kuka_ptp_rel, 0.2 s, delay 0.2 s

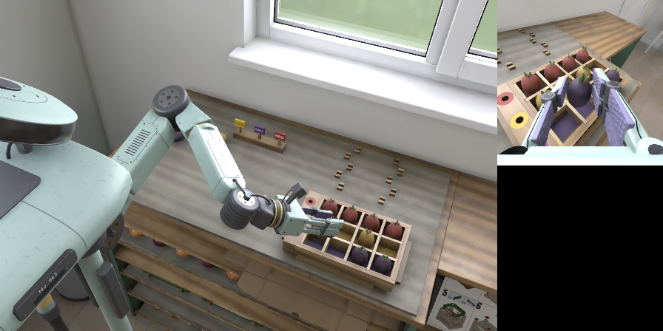R joints -2 107 82 133 137 79 -101, 504 -485 136, 58 -69 -43, -71 -69 15, 36. Torso joints 562. Base. Camera -210 -618 1014, 64 31 -70, 44 -90 0

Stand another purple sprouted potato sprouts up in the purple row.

PTP_REL {A1 0.91, A2 -1.04, A3 2.07, A4 -0.05, A5 2.81, A6 0.43, A7 -1.11}
GRIP(25.7)
